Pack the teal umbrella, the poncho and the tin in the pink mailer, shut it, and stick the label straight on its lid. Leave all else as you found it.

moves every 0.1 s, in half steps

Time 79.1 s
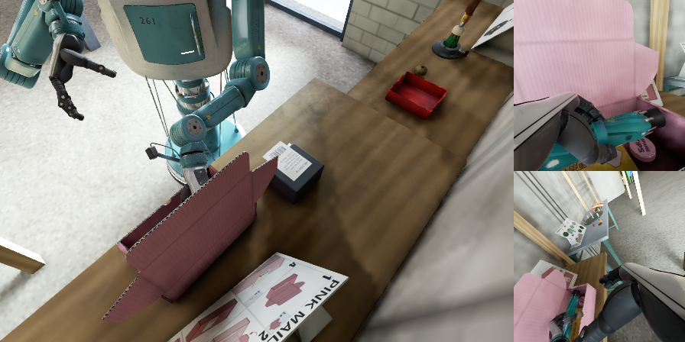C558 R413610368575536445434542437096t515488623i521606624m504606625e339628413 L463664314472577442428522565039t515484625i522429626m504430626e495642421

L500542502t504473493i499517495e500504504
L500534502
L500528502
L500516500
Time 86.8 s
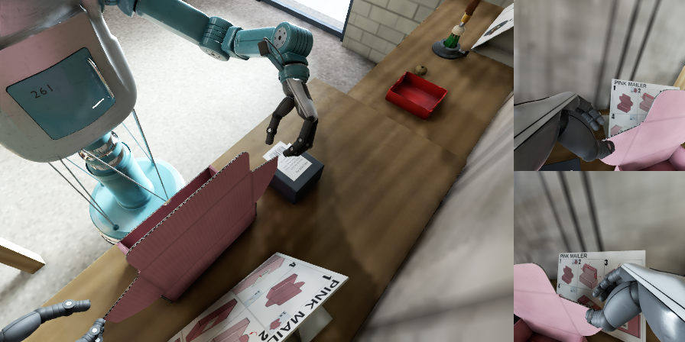C558 R438622260554561558573501432025t516528623i521566625m504569625e334614284 L513622342448562441425500566032t515477625i521429626m504430625e474622435

Rt500496501
Ri500505501m500502501
hold
Rt500499500
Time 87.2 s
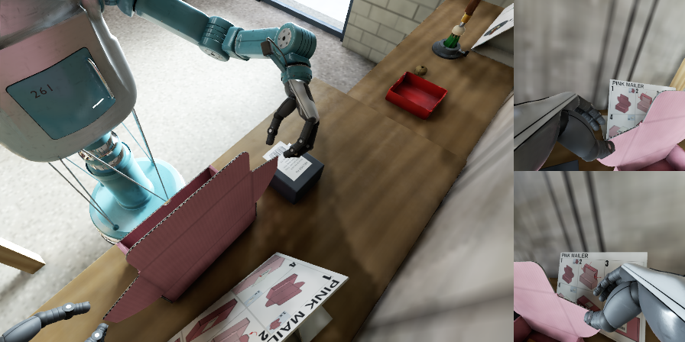C558 R438622259553562558574500433031t515524624i521570625m504570625e335614284 L513622342447561442426500567032t515477625i521429626m504430625e474622434

R504506505t500506500i500495500m500495500 L496506495t500493500i500506500m500505500
R513516515 L487518485
R522526526i500495500m500495500 L478526474t500493500i500506500
R525530529t500505500i500495500m500494500 L475530471t500495500i500506500m500505500
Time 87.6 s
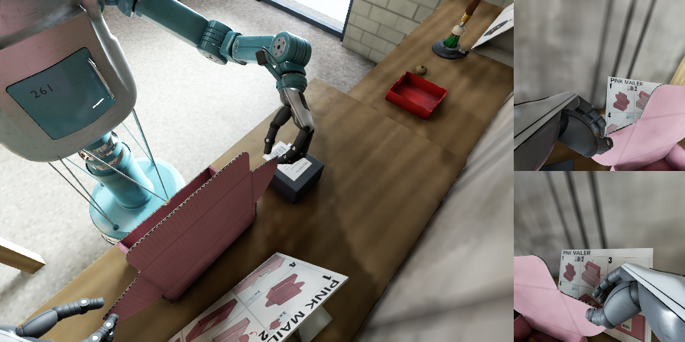C558 R442626263553562558574500433020t516530624i521565625m504565626e336615285 L510626338447561442426500567020t515470625i521436626m504435625e473624433

R524528527i500495500m500495500 L475528474t500495500i500506500
R521526524t500504500i500495500m500494500 L478526477t500495499i500506499m500505500
R516518518t500504500i500495500m500494500 L484518482t500495499i500507499m500505500
R508508509t500505500i500495500m500494500 L492508491t500495500i500506500m500505500
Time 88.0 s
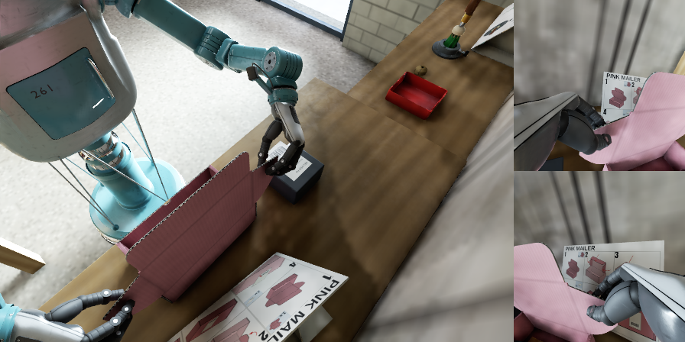C558 R446630267553562558574500433009t516534625i521559626m504557626e338618286 L506630334447561442426500567007t516464624i521444625m504441625e471627431

Rt499505500i500495500m500494500 L497502497m500505500
Rt499505500i500494500m500494500 Lt499497500i500505500m500505500
Rt500505500i500494500 Lt499495500m500505500
Rt500501500i500497500m500498499 Lt499500500i500501500m500505500
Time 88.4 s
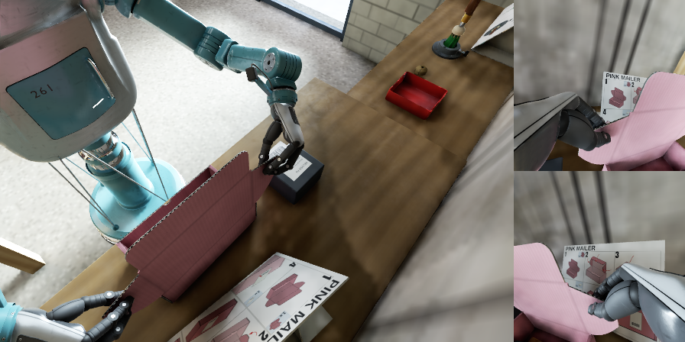C558 R446630267553562558574500433000t515538625i521553626m504553627e338619286 L506630334447561441426500567000t515462625i521447626m504446626e471628431

Rt501507497i500497498m500497498 Lt501494498i500504498m500500499
Rt501512495i499494497m500496497 Lt501488496i500507497m500501498
Rt502516494i499492496m500495497 Lt502484494i499510496m501502498
Rt501514495 Lm501504498
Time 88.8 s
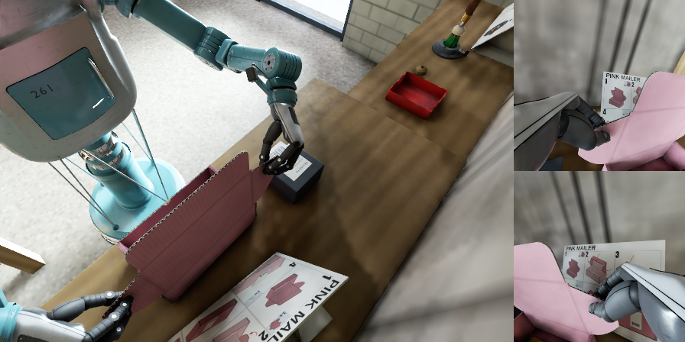C558 R446631268553562558574500433000t515539624i521553625m504553626e338619286 L506631334447561442426500567000t516460624i521447626m504446625e471628431

Rt501514495m501494497 Li499511496
Lm500505498
R496500501501508502500 L497500503500492500500
R492500507500518500500 L492500507500482500500
R489500512500528500500 L487500509500472500500
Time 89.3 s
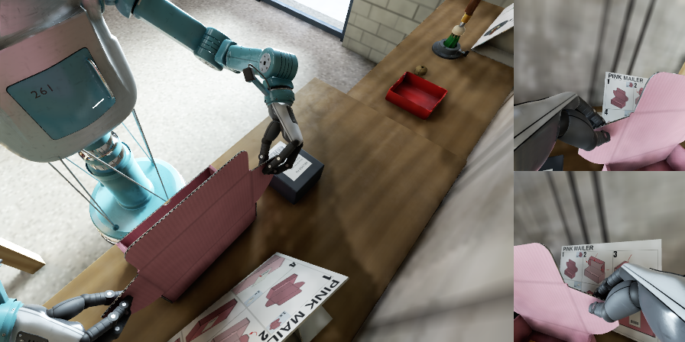C558 R445631268556562555570500428000t515539624i521552625m504553626e335619286 L506631334451561438422500563000t516460624i522448626m504446625e470629433

R489502515502534499500 L482500510500464500500
R488502516502538499500 L481502509498462501500
R487502519502538499500 L480502507498462501500
R491502521502538499500 L478500506498462501500
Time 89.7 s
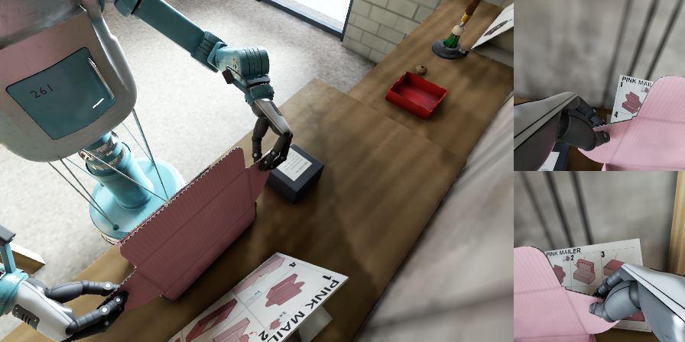C558 R443631270569561538549500413000t514540624i521552625m504554626e328622287 L503631336469561427408500540000t515460624i522449625m504445626e465636439

R494500521503538497500e501528513 L477500504497462500500
R497500524502540496500t503513495m500491496e512530516 L477500501496462501500
R498500525502538496500 L475500498496462501500
R499500527502538496500 L472500495496464501500t504487495m500508496
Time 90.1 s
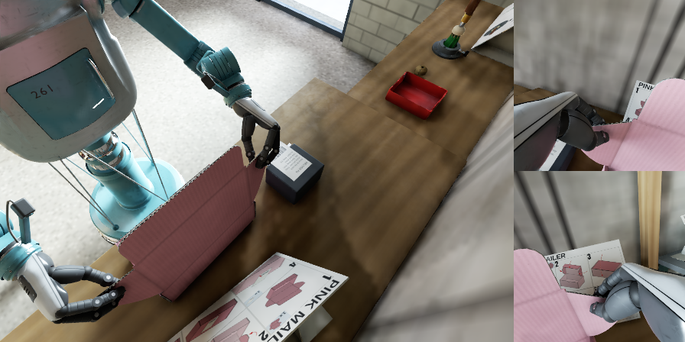C558 R441631273579559517522499402000t513541624i521552625m504555626e329628290 L500631338491559420401501512000t514459624i522448626m504444626e459643437

R501502528502538496500 L469502495496464501500
R506502534502538496500 L467502492496462501500e460524460
R507504542500538494500 L460504490494462500500
R508508549501536492500 L453506485492464499500e458520457
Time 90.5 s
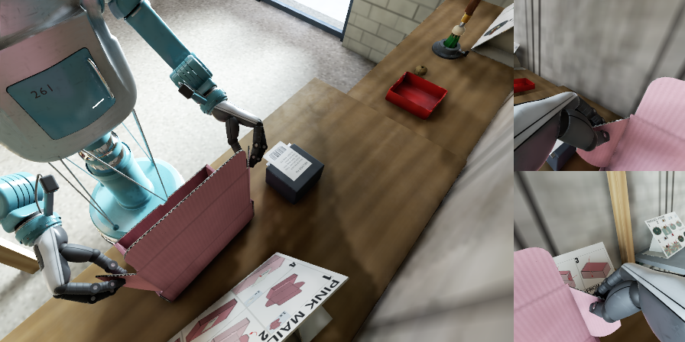C558 R441631278582556495494499400000t515540624i521554625m504553625e338635297 L495631338513556418401501484000t515459624i522447626m504446625e450649430

R509510553501536492500 L446510483492464499500e464514462
R505516554499530490500 L447516488490470498500i498512495m501504499e475510477
R498524552499522490500m500495498 L449524494490478498500e472514492
R488532547499512490500 L453530504492490497500m500501500e469520511
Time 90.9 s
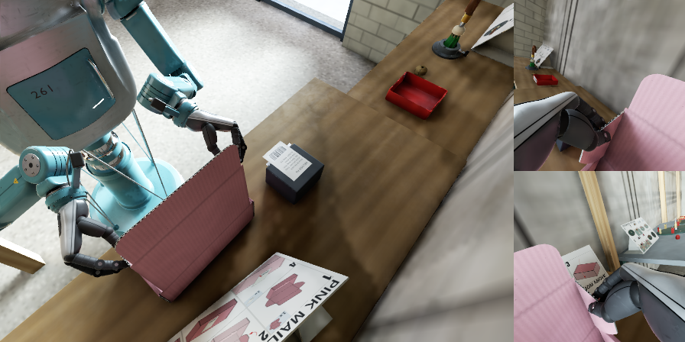C558 R441632287583549475471499404000t516540624i521555626m504553625e346642305 L486632337533549419407500462000t517461624i521446626m505448624e444652426

R483538541499502493500 L458538510493498498500e471522528
R480542535502496496500 L465544515494502500500
R481548533502494496500 L468548515497504500500m500504498
R482552529500496497500e462516511 L472552514497506500500
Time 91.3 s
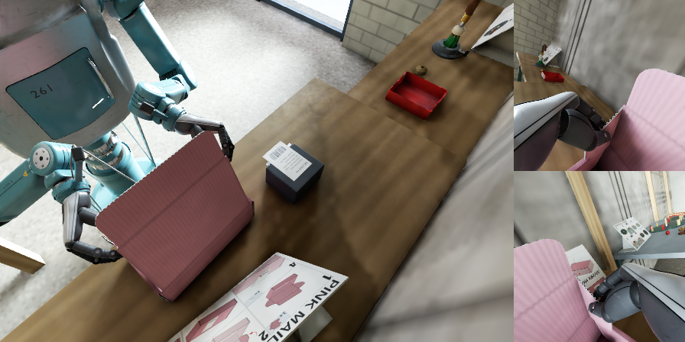C558 R435638293586543472469499405000t516540624i521557626m503554626e340647310 L479638342537543418409501459000t517460624i521444627m504446625e438656433

R483556523500496497500 L476556512497506500500
R486556517500496497500t500512496m501492496 L482558510496504501500
R488558513502496499500 L487560509
R489556509500496497500 L489558509498504501500e487506537
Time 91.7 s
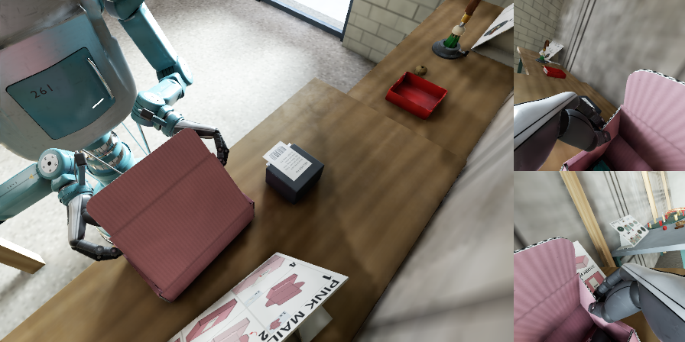C558 R431648297587539471469499405000t516539624i521556626m503553626e332650312 L476648345537539416408500460000t517460624i521444627m504446625e433659442

R491554508500496497500 L492556509497504500500e490504535
R495540504502498499500i499488496m501494497 L497544505e494502524
R501522502 L500524500501502502500
hold
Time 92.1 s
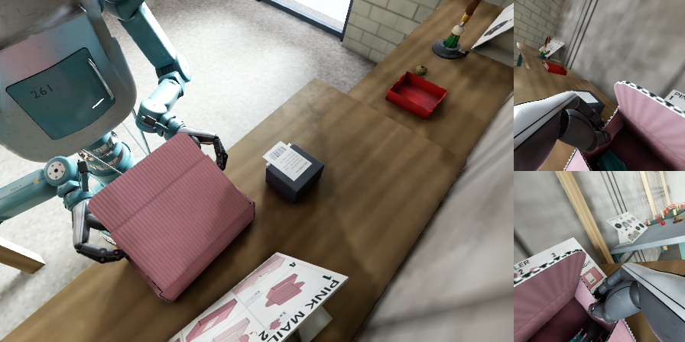C558 R429655297589536471469500405000t515539624i521554626m504552626e328652314 L474655347537536414408501461000t517461624i521445626m504447625e432660447

R504508502t500514495i499490496
hold
Rt500510497i500493497m501496498 Lt500491498i499509497m500502499
R504506502t500502500i500498500m500499500 L502508499t500498500i500502500m500501500
R501506502t500499500i500501500m500501500 L502506499t500501500i500499500m500499500
R501504502t500499500i499501500m500502500 L503504500i500499500m500498500
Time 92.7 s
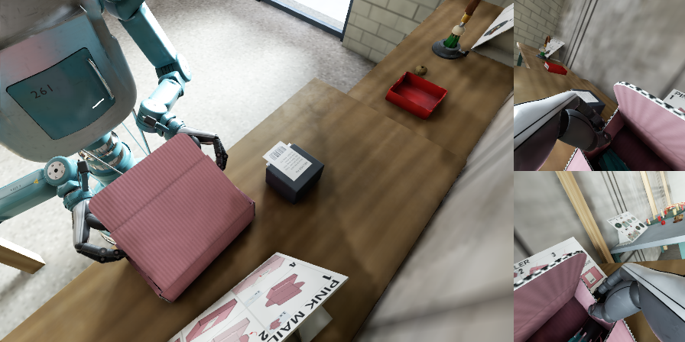C558 R429655298589536472470500405003t515537625i521556626m504553626e327652314 L474655347536537414408500461003t516463625i521444627m504446625e431660447

Rt500498499i500502499m500502499 Lt500501499i500498499m500497500
Rt500498500i500502500m500503500 L500504500t500502499i500498499m500497500
R496500501t500493500i500507500m500510500 L500502503t500506500i500491499m500492501
R477488504t500488500i500513499m500517500 L496494514t499507500i500493499m500491500
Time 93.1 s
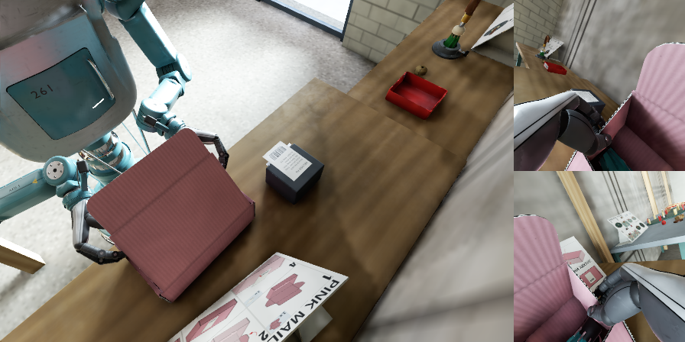C558 R428655298589537472470500405013t515533624i521561626m504560626e327652314 L474655348536538414408500462012t516467624i521438626m504442625e432660448

R458476507t500488500i500515498m500519499e467490486 L492484528t499503501i500496500m500491501
R448464508498498501500t500493500i500508500m500509500 L489476536m500496500
R450452504494496502500i500502500m500501500 L489474539t499499500i500501500m500500501
R467432492485490507500i500498501 L494474539502504499500m500502500
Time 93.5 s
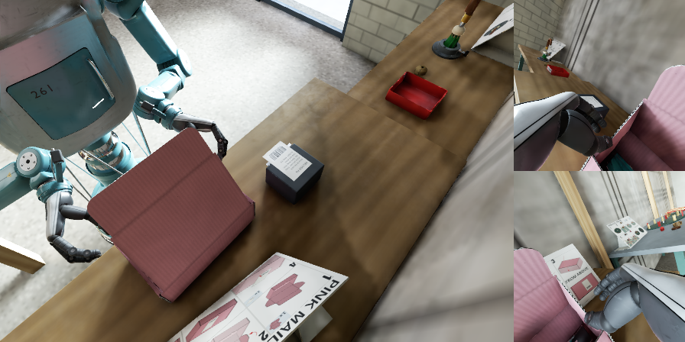C558 R418646299589538473473497404033t515524624i521572625m504572625e320649311 L472650355535538414407500462017t515469625i521437626m504436626e431659453

R486418483479484513500e491458450 L499480533503510500500i500501500e523486541
R500410484475482517500e505454445 L513490518506516500500e540478540
R507414496472484519500e526462456 L525498505510522499500
R519424525470490521500e562486480 L530500501510526499500
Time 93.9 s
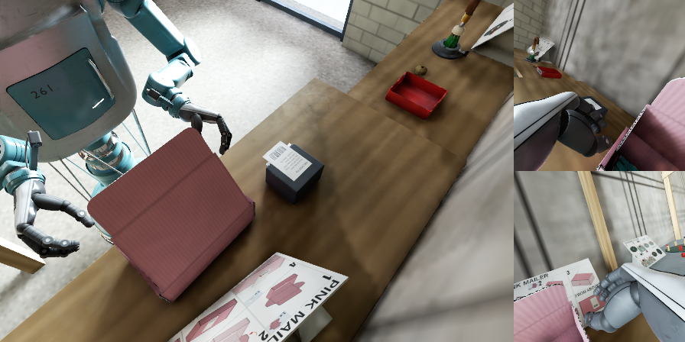C558 R418628297586545476486476404032t515524624i521570626m504571625e320640301 L475648358524542413403502474016t515468624i521437626m504437625e438655461

R530440559471496522500e602506504 L530502498510526499500
R539456585473502524500e631530545 L531502497510526499500
R544468600474504522500e639546584 L533504492510526499500
R546472605474504522500e632540603 L536504490510526499500
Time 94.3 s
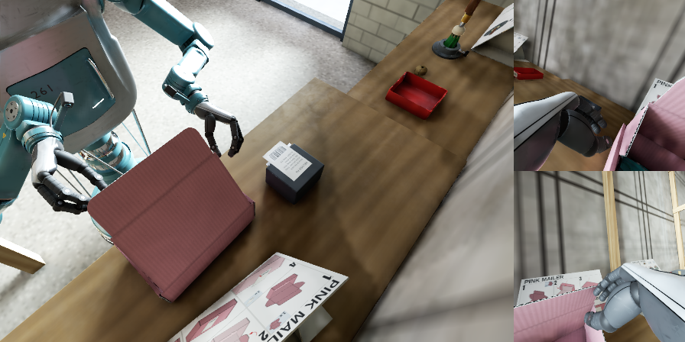C558 R426619315578553466490456411032t515524624i521570626m504571625e345646309 L481649357508548413400504493016t515468624i521437626m504437625e450647467

R547470600474502522500e620510587 L538504486510526499500
R552468587474494522500e602480557 L540506479510526499500
R556468573474486522500 L543508473511526501500
R554468551477478520500 L548508469511524501500
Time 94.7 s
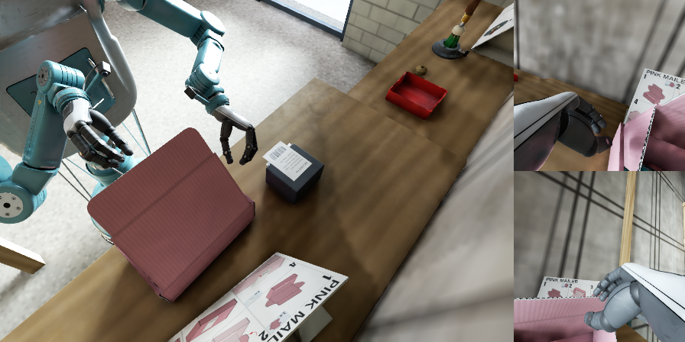C558 R437613332571558459503439420032t515524624i521570626m504571625e367644322 L489651352492555417401504512016t515468624i521437626m504437625e460638468

R553470531479472516500 L552508465510524499500
R549472511482468513500 L553510460510526499500
R547474499485466513500 L556510457510526499500
R544474493486466512500 L557512456510526499500
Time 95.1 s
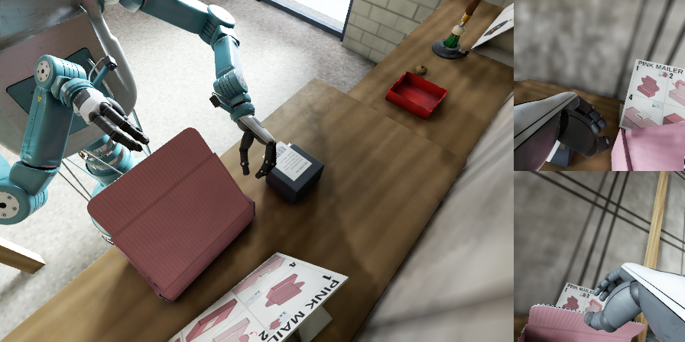C558 R448607335573561467527431432032t515524624i521570626m504571625e372639320 L500653344477560424405503530016t515468624i521437626m504437625e469629461

R544476493488464510500e495470454 L554512456510526499500
R543476492489464512500 L554512456511526498500
R540476492491466511500 L551510458511524498500
R533478492491472508500 L542506466507518499500
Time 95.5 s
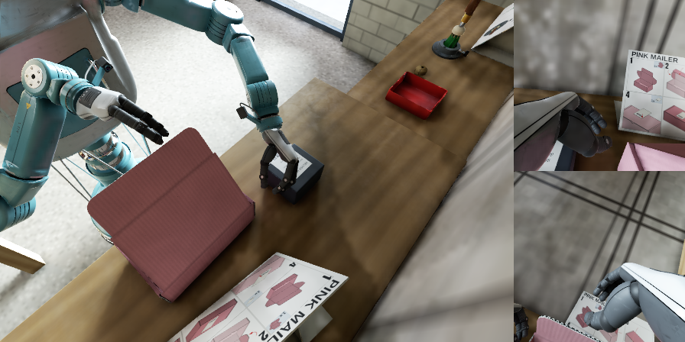C558 R457602334574565480547430447032t515524624i521570626m504571625e372632311 L510656336465566433412501547016t515468624i521437626m504437625e477619448

R524482495494478505500 L527504476504512499500
R513490497497488503500 L514502488503506500500
hold
hold
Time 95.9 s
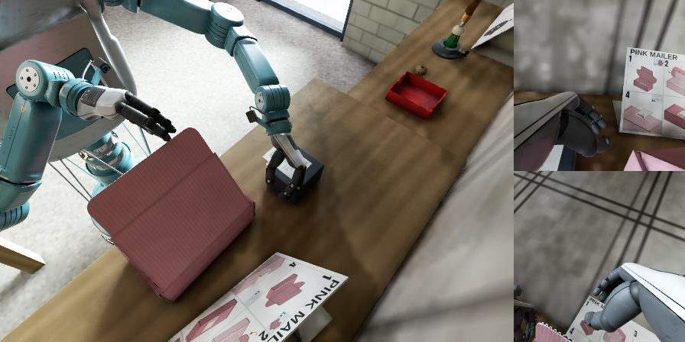C558 R459601334574566483552429452032t515524624i521570626m504571625e371629308 L513656334462567436414500550016t515468624i521437626m504437625e478617442

hold
R494528508505494496500 L494504490500506500500t500497500i500505500m500504500
R486556517509488492500e449540496 L489510478500514500500t500495500i500506500m500505500
R478574524512484490500 L484514463500522500500i500507500m500505500
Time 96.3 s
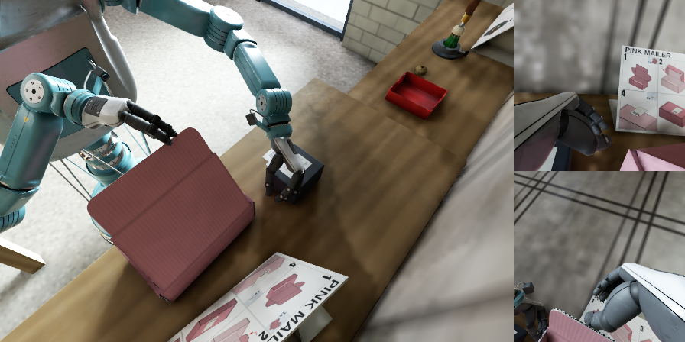C558 R457608336577563490552429452031t515524624i521570626m504571625e366634308 L511657331458567438417500556009t515465624i521442626m504441625e477618439

R477580528512482490500 L480516456500526500500t500496500i500507499m500505500
R476586539509486492500 L471518454500526500500t500496500i500507499m500505500
R475586548506492495500t500498500e444550527 L465520454499522498500t500496500m500505500
R471584552e451546532 L462520459499518498500t500496500m500505500
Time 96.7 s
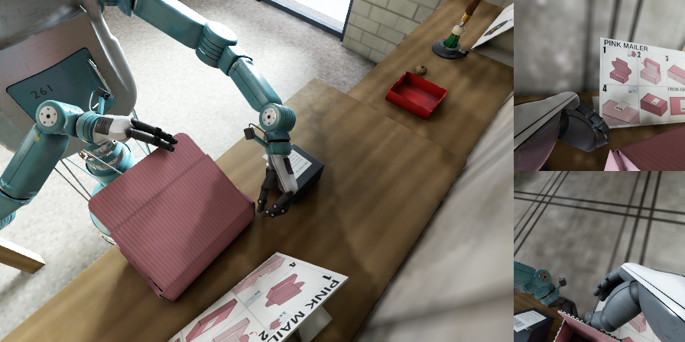C558 R452625345580559500552429453030t515525624i521570626m504571625e352645312 L504661321448567446428500570000t515461625i521449625m504447625e473621425

R467586547t500497500e448542535 L464518465502512499500t500495500i500501500
R467590539e444538533 L471514472502508499500t500495498i500503499m500501499
R469592532e441532530 L477510480t501490497i499507498m500503499
R474596525t500496501e444526524 L480510483m500503499
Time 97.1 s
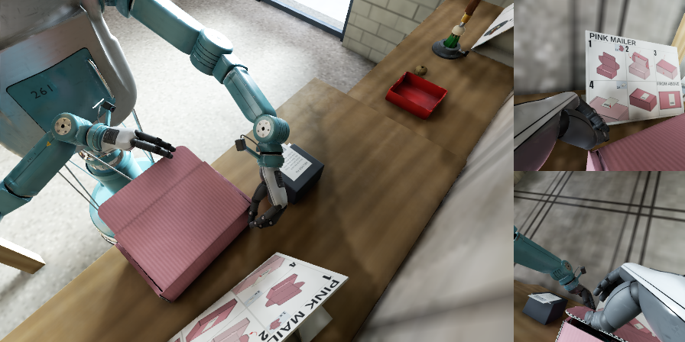C558 R446644353580559500552429453031t515524624i521570626m504571625e341653319 L498664316446567450432500573000t515458624i521449626m504450625e470622419

R480596517e452518521 L481510482t501497499i500504499m500501500
R488586510e465514517 L483510483t501497499i500503499
R492570507t500499500e475510514 L484508485
R497554503496500495500t500501500
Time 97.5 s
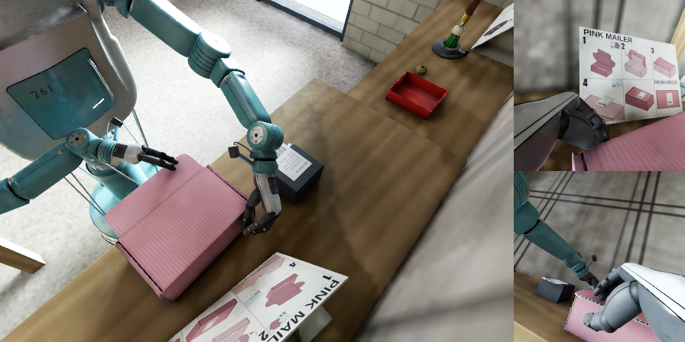C558 R443660355581559500552429453034t515521625i521570626m504572625e333656323 L495665313446567450432500573000t515458624i521449626m504450625e469622417

R500542500491500489500t500502500m500498500 L495502497
R503540497487500485500
R506544495487500485500m500496500
R511548491487500485500 Li500503499
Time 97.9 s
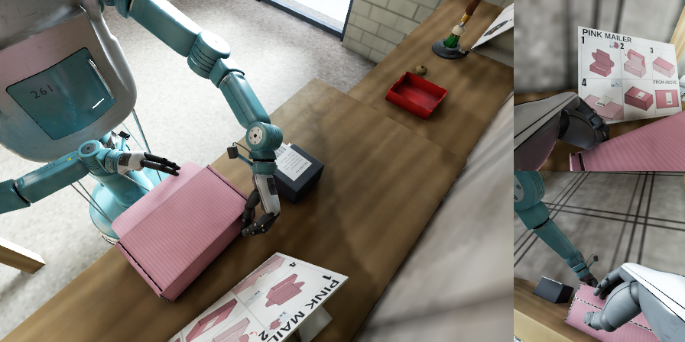C558 R444667355587549495543419460034t515523625i521570626m505575626e331657325 L495665313446567450432500573000t515458624i521449626m504450625e469622416

R514546488485500486500m499494499 Lt500498499
R514540488487500488500m499492499
R515532487491500489500m499490498
R517510486493500492500m499488498
